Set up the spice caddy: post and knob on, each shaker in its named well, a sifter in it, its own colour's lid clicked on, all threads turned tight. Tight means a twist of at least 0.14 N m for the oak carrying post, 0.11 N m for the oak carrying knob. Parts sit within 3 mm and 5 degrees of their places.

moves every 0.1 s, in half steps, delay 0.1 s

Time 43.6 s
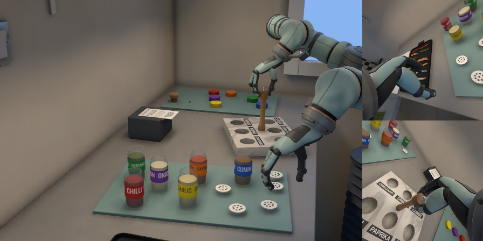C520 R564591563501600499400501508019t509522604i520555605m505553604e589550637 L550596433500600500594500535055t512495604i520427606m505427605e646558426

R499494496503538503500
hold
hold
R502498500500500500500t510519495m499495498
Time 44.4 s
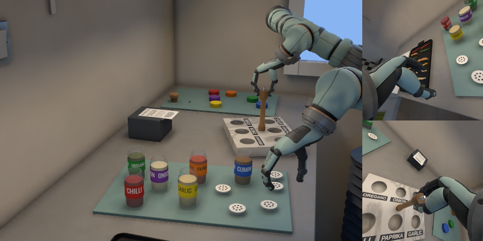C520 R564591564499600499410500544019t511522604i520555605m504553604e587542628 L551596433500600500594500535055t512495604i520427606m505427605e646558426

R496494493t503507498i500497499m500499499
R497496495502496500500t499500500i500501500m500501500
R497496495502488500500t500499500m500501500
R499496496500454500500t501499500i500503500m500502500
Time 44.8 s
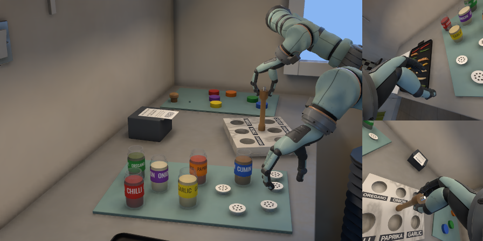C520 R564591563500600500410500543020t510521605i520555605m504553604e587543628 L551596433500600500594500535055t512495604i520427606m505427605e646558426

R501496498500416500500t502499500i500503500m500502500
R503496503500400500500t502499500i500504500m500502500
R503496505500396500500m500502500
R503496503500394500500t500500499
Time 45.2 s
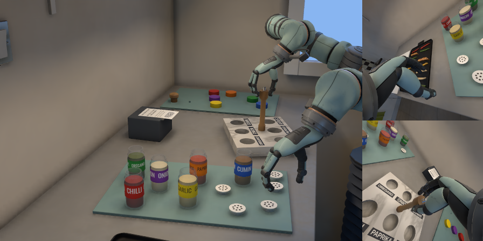C520 R564591562500600500400500492027t511518605i520558605m504556605e590552640 L550596432500600500594500535055t512495604i520427606m505427605e646558426

R500498500500392500500
R500498500500392500500m501501500
R500496500498394500500t501501500
R500496500498396499500m501502501
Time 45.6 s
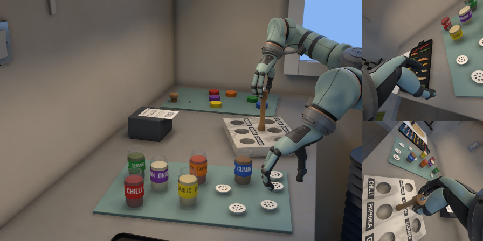C520 R564591563500600501437501422028t511518604i520560605m504558605e599557651 L550596433500600500594500535055t512495604i520427606m505427605e646558426

R502496500498394499500
R502496500498394500500
R502498500500402500500
R501498498500438500500
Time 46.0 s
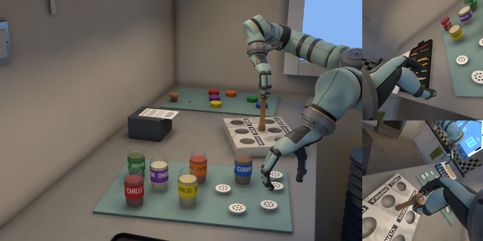C520 R564590563500600500501500400028t512519604i520560605m505559605e594563648 L550596433500600500594500535055t512495604i520427606m505427605e646558426

R504498499500478502500
hold
R504496501
Rt500502500i500497500m500497500
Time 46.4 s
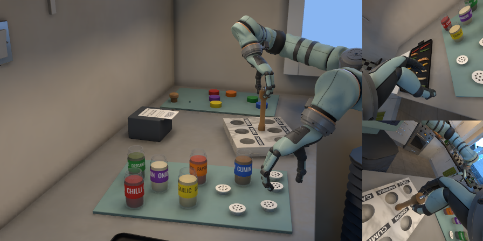C520 R564591563500600500538500407028t512519604i520560605m505560606e589565643 L550596433500600500594500535055t512495604i520427606m505427605e646558426

R502496500500502500500t500504500i500495500m500494500
R502496501500510500500
R505496503500548500500t500504500i500495500m500495500
R504496501502586500500t501503499i500498499m500499499
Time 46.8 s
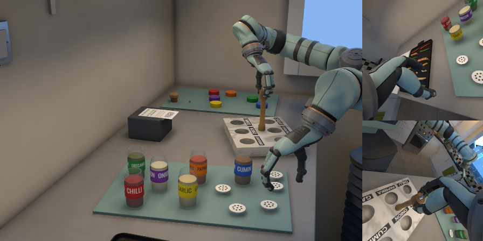C520 R564590563500600500536500407023t512521604i520557606m505556606e590565644 L550596432500600500594500535055t512495604i520427606m505427605e646558426

R504496501500602500500t502509498i499495499m500497498
R504498501498604500500t503515496i499493498m500494497
R502496500499604502500t503516496i499493498m500493497
R502496500500606500500t503516496i499491498m500492497
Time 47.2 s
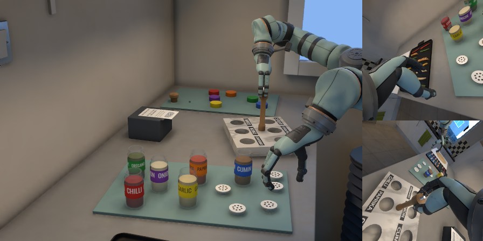C520 R564590563500600500466500406020t511522604i520556605m505555605e599559651 L550596433500600500594500535055t512495604i520427606m505427605e646558426

R504496499500606500500
R503496497500606502500t504516496
R501496498500606502500e447476437
R501496498500606502500
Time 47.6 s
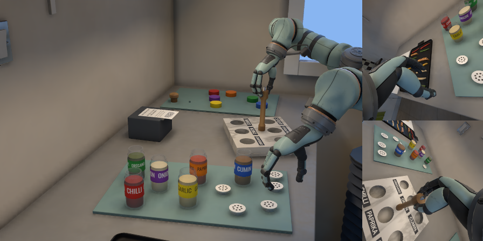C520 R564591563501600500409501459019t511522604i520555606m506554605e595556647 L550596433500600500594500535055t512495604i520427606m505427605e646558426

R501496498500606502500
R501496496501598504500e474434412
R501496498503562503500
R500496498502524501500
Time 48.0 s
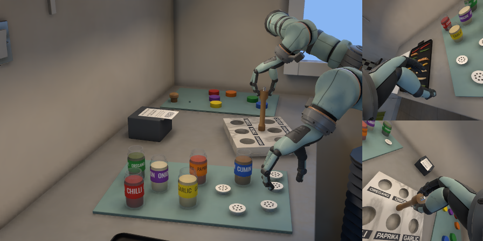C520 R564591563501600499403501526019t511522604i520555606m506554605e587545630 L550596433500600500594500535055t512495604i520427606m505427605e646558426

R500496498t506517495
hold
R502498500500500500500
hold
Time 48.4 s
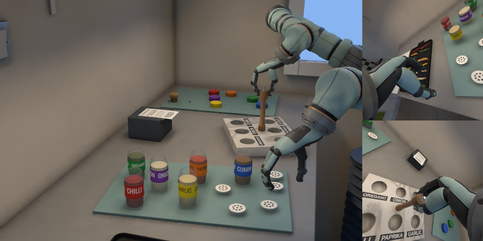C520 R564591563500600500410500544019t510522604i520555606m506554605e587542627 L550596433500600500594500535055t512495604i520427606m505427605e646558426

hold
Rt507517495
Rt506514496i499493498m499494498
R500496498t502506499i499497499m500497499
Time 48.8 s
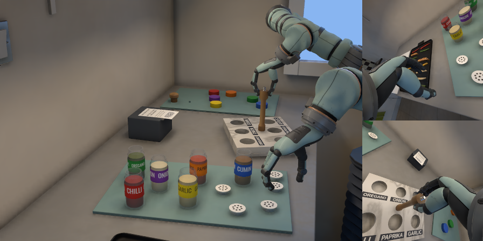C520 R564591563500600500410500544019t511522604i520555606m506554605e587542628 L550596433500600500594500535055t512495604i520427606m505427605e646559426

R499496496500498502500t499500500i500501500m500501500
R499496496500496502500t499499500
R501496498500494500500t500499500i500502500m500502500
R502498500500462500500t501498500i500503500m500502500
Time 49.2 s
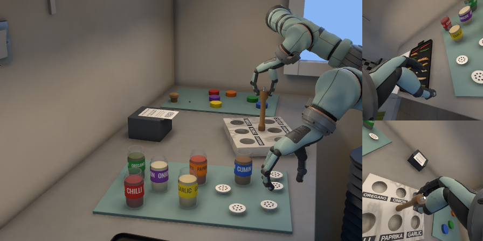C520 R564590563500600500409500542023t510520605i520556606m505555605e587542628 L550596433500600500594500535055t512495604i520427606m505427605e646559426

R502498500500422500500t501498500i500504500m500503500
R503496503500402500500t501497500
R503496505500396500500t500499500i500501500
R502496501498394500500t501500500i500501500m500501500
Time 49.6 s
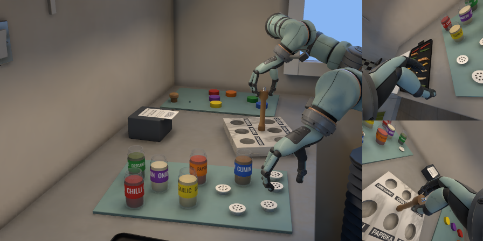C520 R564591563501600500400501495028t511518605i520559606m505558605e590551639 L550596432500600500594500535055t512495604i520427606m505427605e646558426

R502496500498394500500t501501500
R500496500498396500500
R500496500498396500500t501501500
R500498500498394500500i500499500
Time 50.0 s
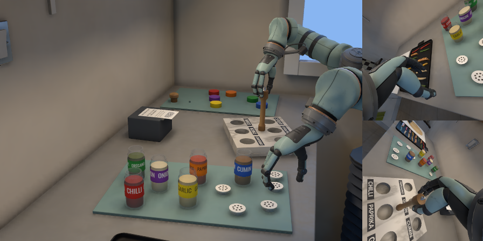C520 R564590563500600501434501425029t512518605i520560606m505559605e600557651 L550596433500600500594500535055t512495604i520427606m505427605e646558426

R500498500500394498500
R502496500500396498500
R502496500498398500500
R502498500499430502500
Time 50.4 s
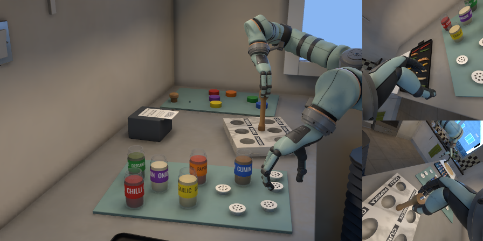C520 R564590563501600500507500400028t512519605i520559606m505559605e595562648 L550596433500600500594500535055t512495604i520427606m505427605e646558426

R504498499500472502500
hold
hold
hold
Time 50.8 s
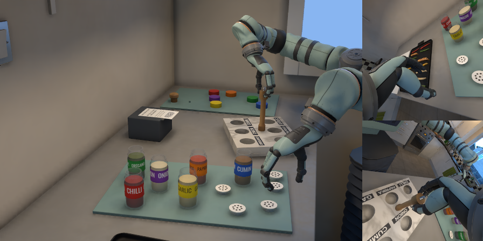C520 R564590563500600499538499407028t512519605i520559606m505559605e590565644 L550596433500600500594500535055t512495604i520427606m505427605e646558426

hold
R500498500
R500498500
R502498500
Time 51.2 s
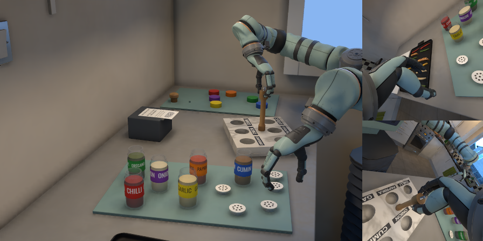C520 R564590563500600500537500407028t512519605i520559606m505559605e590565644 L550596433500600500594500535055t512495604i520427606m505427605e646558426

hold
hold
R504498501500502500500t500502500i500497500m500498500
R504498501500510500500t500505500i500494500m500495500
R504496499500546500500t500505500i500494500m500495500
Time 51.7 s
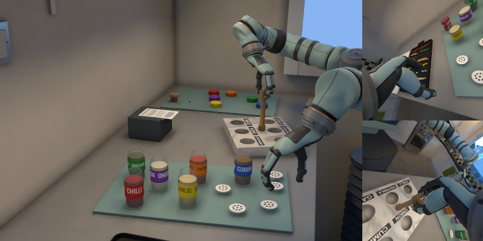C520 R564591563500600500536500407026t512519605i520558606m505558605e590565644 L550596433500600500594500535055t512495604i520427606m505427605e646558426

R502496500500584500500t500505500i500498500m500495500
R502496501500602500500t501504499i499497499m500499499
R504496501500604500500t503511497i499494498m500497498
R504498499500604500500t504516495i498490497m500494497
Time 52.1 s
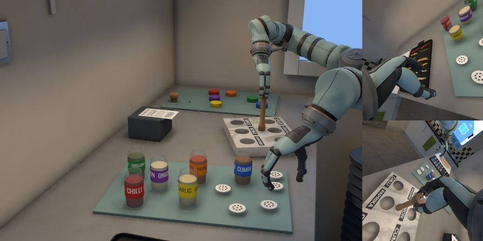C520 R564591563500600501474501403022t511521605i520556606m505555606e597560650 L550596433500600500594500535055t512495604i520427606m505427605e646558426

R502496500498604500500t504516495m500493497
R502496500499606502500t504517495i498490497m500492497
R503496497500606502500e455484453
R501496498500606500500
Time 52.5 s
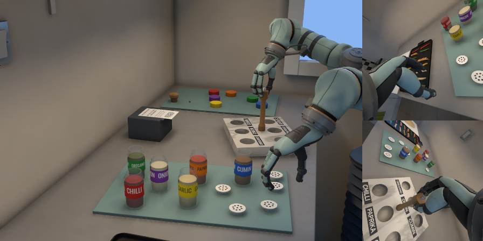C520 R564591563501600500419500442020t511523604i520555606m506555605e598556650 L550596433500600500594500535055t512495604i520427606m505427605e646558426

R501496498500606502500
R501496498502606501500
R501496498502598501500e473432410
R501494498503560503500
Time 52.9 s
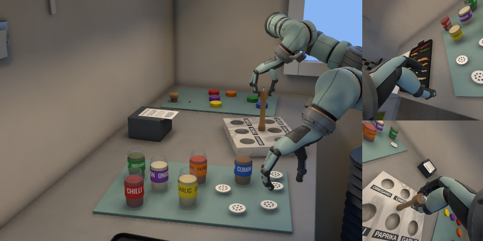C520 R564591563501600499404501527020t511522604i520555605m506554605e588549635 L550596433500600500594500535055t512495604i520427606m505427605e646559426

R500494498502522501500
R500494500502504500500t506517495
hold
Rt505513497i499493498m499495498
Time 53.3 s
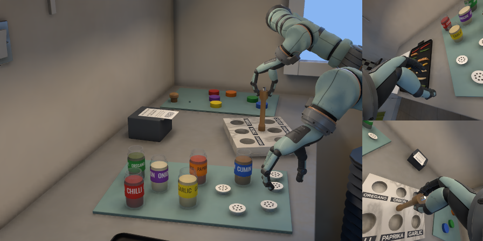C520 R564591563500600499410500544020t510522604i520555605m506555605e587542628 L550596433500600500594500535055t512495604i520427606m505427605e646559426

Rt501505499i500498499m500498499
R501496498502498500500t499500500i500501500m500501500
R501496498502496500500t500499500i500501500m501502500
R501496498500488500500t500498500i500502500m500502500
R502496500500454500500t500498500i500502500m500502500
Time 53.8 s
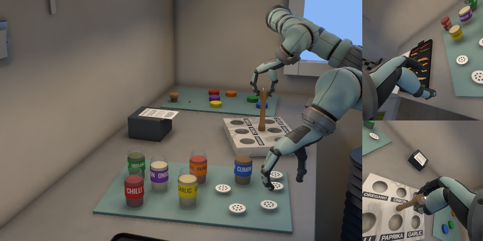C520 R564591563500600500409500542023t509520604i520556605m506557605e587542627 L550596432500600500594500535055t512495604i520427606m505427605e646559426

R502496501500416500500t500498500i500503500m500502500
R503498503500400500500
R501498504500396500500t501499500
R500496502500394500500t502500500i500501500
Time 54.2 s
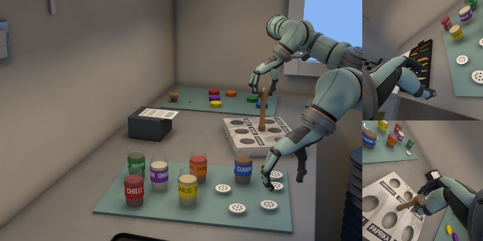C520 R564591563501600500402501482028t510518604i520559605m506559605e591552640 L550596433500600500594500535055t512495604i520427606m505427605e646559426

R502496500498394500500
R502496500498394500500t502501500m500501500
R500496500498394500500
R500496500498394499500
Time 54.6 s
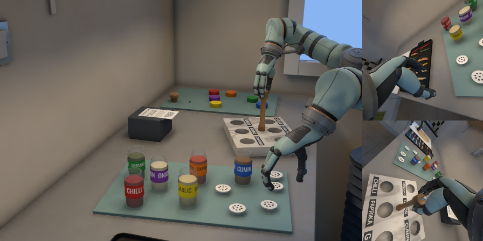C520 R564591563500600501445501417028t512519604i520560605m506559605e600557651 L550596433500600500594500535055t512495604i520427606m505427605e646559426

R500496500498396499500
R502498500500396500500
R502498500500402500500e443526453
R502496500498438500500
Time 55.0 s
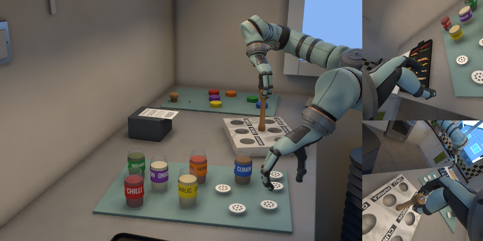C520 R564591563500600500520500402028t512519604i520560605m506560605e594562648 L550596433500600500594500535055t512495604i520427606m505427605e646559426

R504496499500478502500
hold
R504496501500500500500
R502498500
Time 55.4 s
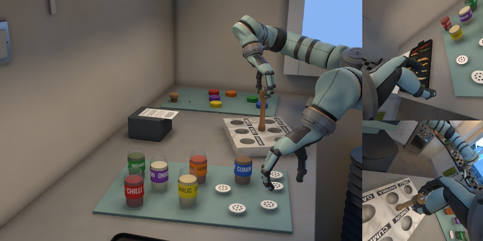C520 R564591563500600500538500407028t512519604i520560605m506560605e590563644 L550596433500600500594500535055t512495604i520427606m505427605e646558426

hold
Rt501503500i500497500m500497500
R502496500500502500500t501505500i500494500m500495500
R502496500500510500500
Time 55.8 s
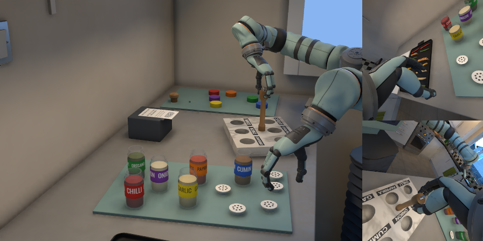C520 R564591563500600500538499407026t512520604i520558605m506559605e590563644 L550596433500600500594500535055t512495604i520427606m505427605e646558426

R502496500500548502500t500499500i500499500m500495500
R502498501502586501500t500504499i499497499m500499499
R504498501500600500500t502510497i499495498m499497498
R504496501498604500500t502517496i499492498m499495498
